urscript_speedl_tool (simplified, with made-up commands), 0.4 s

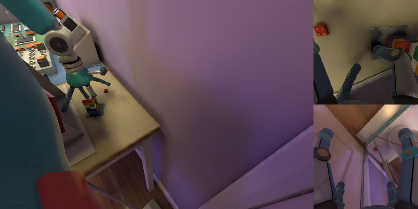R 185 520 -212, -1 100 -1, -68 0 73, 126, tips 0 -73 123, 72 0 123, 0 72 123, -72 0 123. L -265 360 395, 6 100 -6, 80 -8 -60, 35, tips 0 27 126, 96 0 108, 0 -22 123, -96 0 108. Base. Head 47 45. Camera 1190, 0 71 71, 100 0 0

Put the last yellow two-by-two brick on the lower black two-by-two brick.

right: speedl(in_tool([0.000, 0.000, 0.000, 0.00, 0.00, 0.00]), a=5)
right: rq_move(0)
right: set_thumb([0.000, 0.000, 0.000])
right: set_index([0.000, 0.000, 0.000])
right: set_middle([0.000, 0.000, 0.000])
right: set_ring([0.000, 0.000, 0.000])
left: speedl(in_tool([0.084, -0.099, -0.066, 0.06, -0.10, 0.75]), a=5)
left: rq_move(193)
left: set_thumb([0.000, -0.015, -0.006])
left: set_index([0.000, 0.000, 0.000])
left: set_middle([0.000, 0.000, 0.000])
left: set_ring([0.000, 0.000, 0.000])
set_base([0.000, 0.000, 0.000])
set_head([0.00, 0.00])
